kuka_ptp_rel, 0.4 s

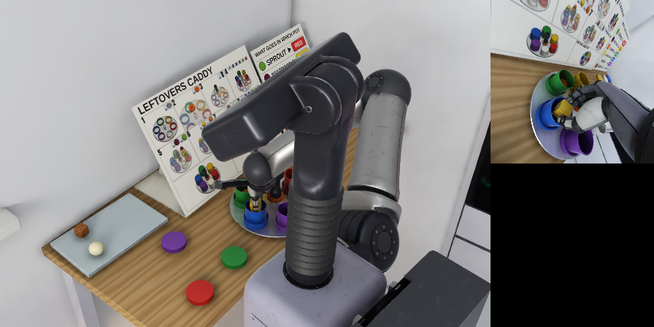R joints 147 51 11 128 -120 -63 123, 436 -290 71, 0 0 -100, 65 -76 0, 25, tips 13 20 104, 20 57 106, 5 58 105, -8 36 47. Torso joints 745. Base. Camera -259 413 950, 57 -55 -61, -69 -72 0

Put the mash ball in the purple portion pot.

PTP_REL {A1 -6.71, A2 -8.79, A3 10.02, A4 -3.43, A5 5.40, A6 0.95, A7 0.47}
GRIP(56.1)
SET_thumb({thumb_x -0.1, thumb_y -14.0, thumb_z 0.0})
SET_index({index_x 0.0, index_y 14.9, index_z 0.1})
SET_middle({middle_x 0.1, middle_y 13.9, middle_z 0.0})
SET_ring({ring_x 0.0, ring_y -0.8, ring_z 5.4})
